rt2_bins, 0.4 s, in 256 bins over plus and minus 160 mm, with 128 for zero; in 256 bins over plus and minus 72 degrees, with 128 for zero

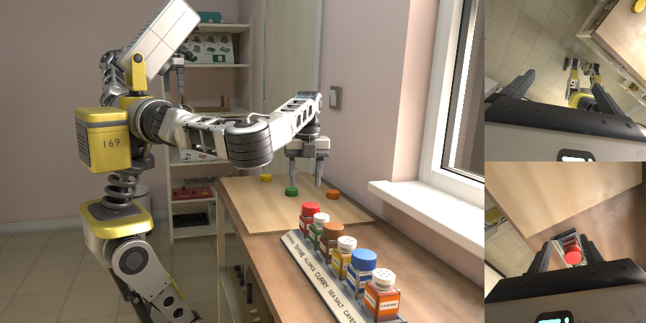R 337 -412 151, 0 0 -100, 82 -58 0, 56. L 280 259 360, 0 0 -100, 0 -100 0, 110. Base. Camera -340 -1083 452, 56 79 -25, 82 -58 0

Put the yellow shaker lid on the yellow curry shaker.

0 157 189 116 128 128 158 126 128 128 128 128 128 128 0 128 128 128
